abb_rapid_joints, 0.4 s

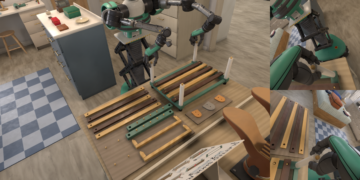R joints 115 21 -119 73 99 -109 157, 539 -198 194, 0 -1 -100, -39 -92 1, 15, tips 15 31 124, 24 60 125, 6 63 124, -10 43 56, -22 42 51. L joints 101 24 -101 46 125 -113 -135, 538 203 194, 0 0 -100, 94 33 0, 16, tips 15 -30 125, 24 -61 125, 6 -61 125, -10 -43 56, -22 -42 51. Torso joints 245. Base. Camera 1360 -764 839, -68 35 -65, 53 84 -11
T_ROB_R: MoveAbsJ [114.7,20.5,-119.0,72.9,98.7,-109.1,157.4], vmax, fine, tool0;
T_ROB_R: g_MoveTo 15.4;
T_ROB_R: Set_thumb [15.5,30.9,124.2];
T_ROB_R: Set_index [23.8,59.7,125.3];
T_ROB_R: Set_middle [5.6,62.8,124.4];
T_ROB_R: Set_ring [-10.4,42.6,55.5];
T_ROB_R: Set_little [-22.1,41.8,50.7];
T_ROB_L: MoveAbsJ [101.4,24.2,-101.3,45.9,124.7,-113.3,-135.3], vmax, fine, tool0;
T_ROB_L: g_MoveTo 15.8;
T_ROB_L: Set_thumb [15.0,-30.4,124.5];
T_ROB_L: Set_index [23.5,-61.1,125.1];
T_ROB_L: Set_middle [5.8,-61.4,124.9];
T_ROB_L: Set_ring [-10.2,-43.0,55.6];
T_ROB_L: Set_little [-22.0,-42.0,50.7];
Set_torso [245.0];
Set_base [0.0,0.0,0.0];

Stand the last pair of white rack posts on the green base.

T_ROB_R: MoveAbsJ [116.2,23.2,-119.5,79.9,93.5,-105.4,150.3], vmax, fine, tool0;
T_ROB_R: g_MoveTo 1.1;
T_ROB_R: Set_thumb [15.7,34.4,123.2];
T_ROB_R: Set_index [23.3,58.3,124.8];
T_ROB_R: Set_middle [5.6,61.3,123.9];
T_ROB_R: Set_ring [-10.2,42.4,55.5];
T_ROB_R: Set_little [-21.5,41.3,51.1];
T_ROB_L: MoveAbsJ [100.3,27.7,-99.4,48.7,127.2,-108.9,-124.5], vmax, fine, tool0;
T_ROB_L: g_MoveTo 1.8;
T_ROB_L: Set_thumb [15.5,-34.2,123.1];
T_ROB_L: Set_index [22.8,-59.5,124.6];
T_ROB_L: Set_middle [5.8,-60.3,124.4];
T_ROB_L: Set_ring [-10.4,-43.2,55.2];
T_ROB_L: Set_little [-21.3,-41.1,51.4];
Set_base [0.1,-0.2,0.0];
